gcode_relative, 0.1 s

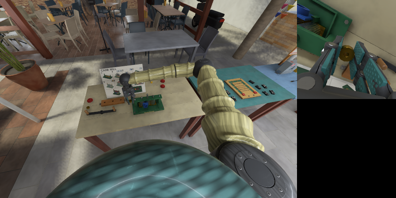R 683 -31 159, 1 1 -100, -10 99 1, 25. Base. Head -17 51. Camera 123 -23 843, 60 -18 -78, -29 -96 0

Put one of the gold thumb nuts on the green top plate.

G91 G1 X5.9 Y-7.8 Z8.2 A-0.3 B-0.1 C6.5 S0.8
